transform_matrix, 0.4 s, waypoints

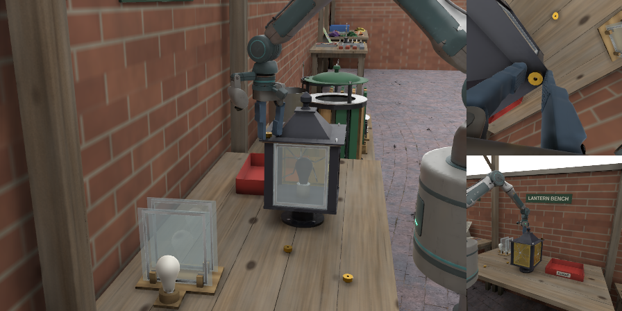R 613 -124 305, 0 0 -100, 71 71 0, 32. Base. Camera 166 1273 684, 35 -89 -29, -93 -36 -1
matrix: -0.709 0.706 0.003 0.613 0.706 0.709 0.002 -0.124 0.000 0.004 -1.000 0.305; gripper: 0.032
base: 0.000 0.000 0.000

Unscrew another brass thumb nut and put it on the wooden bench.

matrix: 0.191 0.982 0.005 0.618 0.982 -0.191 0.003 -0.138 0.004 0.005 -1.000 0.305
